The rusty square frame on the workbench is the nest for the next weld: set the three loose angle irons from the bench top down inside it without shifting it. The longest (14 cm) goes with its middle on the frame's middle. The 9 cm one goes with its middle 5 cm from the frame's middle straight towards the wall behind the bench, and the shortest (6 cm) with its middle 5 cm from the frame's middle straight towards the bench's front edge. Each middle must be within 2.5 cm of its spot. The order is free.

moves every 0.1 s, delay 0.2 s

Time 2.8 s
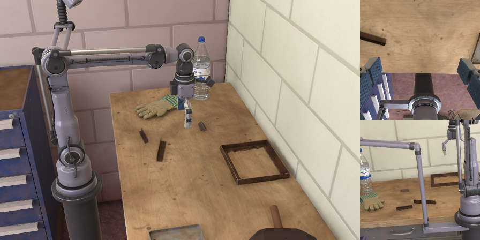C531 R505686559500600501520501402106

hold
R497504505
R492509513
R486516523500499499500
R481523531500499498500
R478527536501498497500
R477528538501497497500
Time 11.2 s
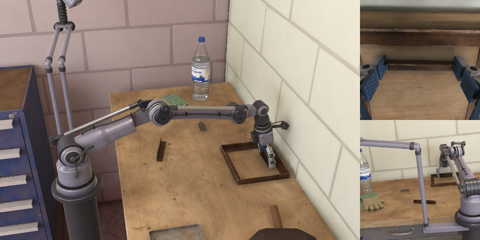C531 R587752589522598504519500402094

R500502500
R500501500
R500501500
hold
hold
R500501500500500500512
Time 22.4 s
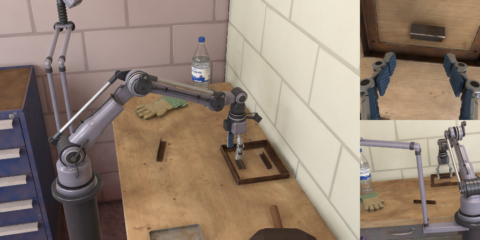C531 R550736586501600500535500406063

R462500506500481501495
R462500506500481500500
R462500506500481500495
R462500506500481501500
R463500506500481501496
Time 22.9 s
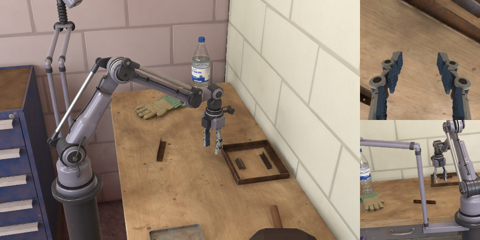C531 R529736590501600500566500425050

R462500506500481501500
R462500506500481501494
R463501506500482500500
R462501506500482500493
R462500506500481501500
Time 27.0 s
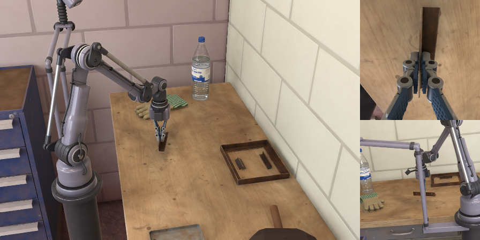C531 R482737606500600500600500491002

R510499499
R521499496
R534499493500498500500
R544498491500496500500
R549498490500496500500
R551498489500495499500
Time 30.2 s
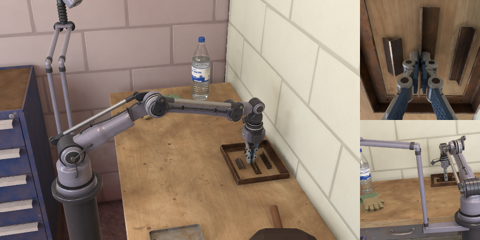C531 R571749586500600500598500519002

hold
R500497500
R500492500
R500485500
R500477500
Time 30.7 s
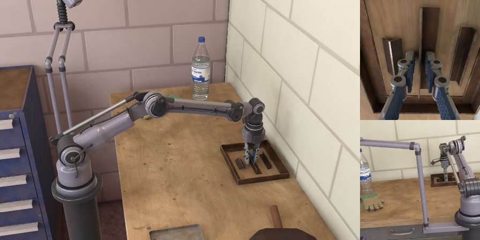C531 R571749586500600500598500519015

R500467497500500500534
R500458494
R501454490500500500540
R500456488500500500540
R500464488500500500540
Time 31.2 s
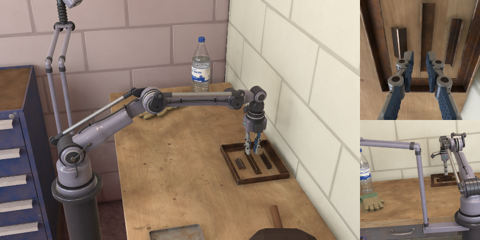C531 R571732584500600500598500519039

R500474491500500500538
R500485494
R500494498
hold
hold
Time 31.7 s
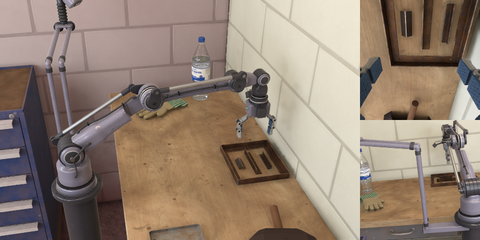C531 R570717579500600500598500519106

hold
hold
hold
hold
hold
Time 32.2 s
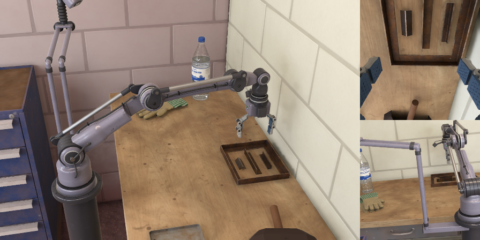C531 R570717579500600500598500519106

hold
hold
hold
hold
hold
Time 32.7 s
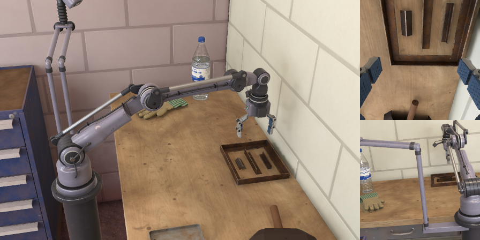C531 R570717580500600500598500519106

done
